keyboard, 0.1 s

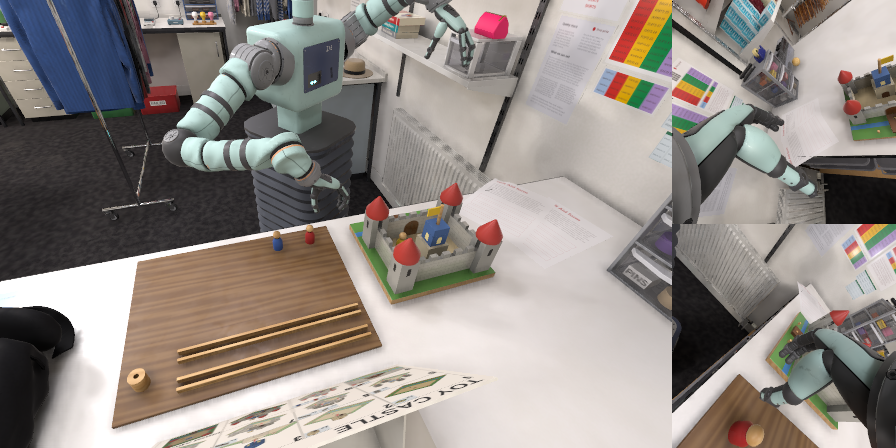R -1 525 682, 3 100 -3, 94 -2 33, 49, tips 13 8 104, 18 70 105, 3 70 105. L 286 212 903, 0 100 0, -82 0 58, 81, tips 13 10 103, 18 -89 104, 3 -90 105. Base. Camera 1567, 2 65 76, 100 -4 0

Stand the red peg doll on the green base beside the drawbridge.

R> a12 s11 x1
